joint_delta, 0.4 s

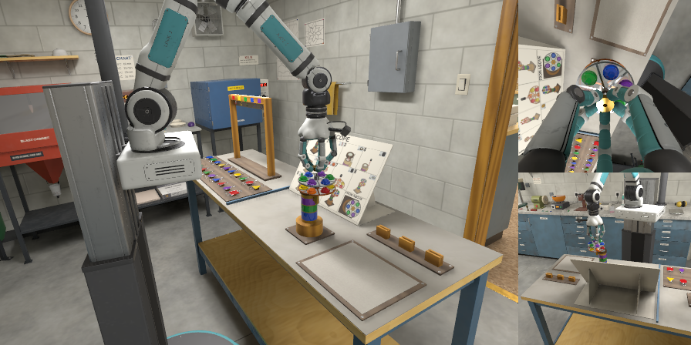R joints 9 20 118 0 42 -164, 511 -69 242, 0 0 -100, -90 43 0, 22, tips 0 -18 146, 19 -6 146, 12 16 147, -10 15 146, -17 -6 146. Torso joints 806. Base. Camera 121 -896 535, 23 92 -32, 96 -26 -6

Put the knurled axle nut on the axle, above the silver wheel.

R501516501499481499485t500508496i488504494m492489493r507490494l510505494 B500500500
